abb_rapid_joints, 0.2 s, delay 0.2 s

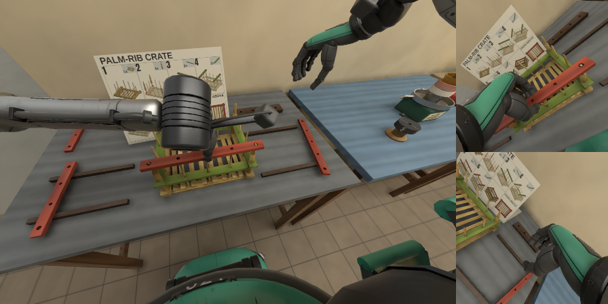R joints 84 81 -54 110 90 -75 10, 491 -332 266, 0 0 -100, 94 34 0, 40, tips 14 19 124, 21 74 125, 4 74 125, -12 75 122, -28 77 109. L joints 100 24 -88 129 58 -98 99, 373 -32 166, 0 -1 -100, -100 5 0, 20, tips 16 -31 123, 20 -67 125, 4 -66 125, -13 -66 122, -27 -65 110. Torso joints 240. Base. Head -14 44. Camera 134 -19 465, 60 -17 -78, -23 -97 3
T_ROB_R: MoveAbsJ [83.7,81.1,-54.3,110.1,89.9,-75.1,9.6], vmax, fine, tool0;
T_ROB_R: g_MoveTo 39.9;
T_ROB_R: Set_thumb [14.5,19.2,124.1];
T_ROB_R: Set_index [21.2,74.1,125.4];
T_ROB_R: Set_middle [4.0,74.1,124.8];
T_ROB_R: Set_ring [-12.4,75.1,121.9];
T_ROB_R: Set_little [-27.9,76.6,109.4];
T_ROB_L: MoveAbsJ [100.2,24.3,-87.7,129.0,57.7,-97.6,99.3], vmax, fine, tool0;
T_ROB_L: g_MoveTo 20.3;
T_ROB_L: Set_thumb [16.0,-31.2,123.1];
T_ROB_L: Set_index [20.4,-66.7,125.1];
T_ROB_L: Set_middle [4.3,-66.4,124.9];
T_ROB_L: Set_ring [-13.0,-65.5,121.8];
T_ROB_L: Set_little [-27.1,-64.7,109.7];
Set_torso [239.9];
Set_base [0.0,0.0,0.0];
Set_head [-13.6,44.3];

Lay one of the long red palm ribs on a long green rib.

T_ROB_R: g_MoveTo 40.1;
T_ROB_R: Set_thumb [14.6,19.0,124.1];
T_ROB_R: Set_index [21.2,74.2,125.4];
T_ROB_R: Set_middle [4.0,74.2,124.8];
T_ROB_R: Set_ring [-12.4,75.1,121.8];
T_ROB_R: Set_little [-27.9,76.8,109.4];
T_ROB_L: MoveAbsJ [99.7,24.3,-88.5,129.1,56.7,-97.3,99.6], vmax, fine, tool0;
T_ROB_L: g_MoveTo 5.6;
T_ROB_L: Set_thumb [16.5,-54.2,114.1];
T_ROB_L: Set_index [20.6,-52.5,120.8];
T_ROB_L: Set_middle [4.6,-60.4,123.1];
T_ROB_L: Set_ring [-12.7,-62.7,121.1];
T_ROB_L: Set_little [-27.0,-64.7,109.7];
Set_base [0.0,-0.1,0.0];
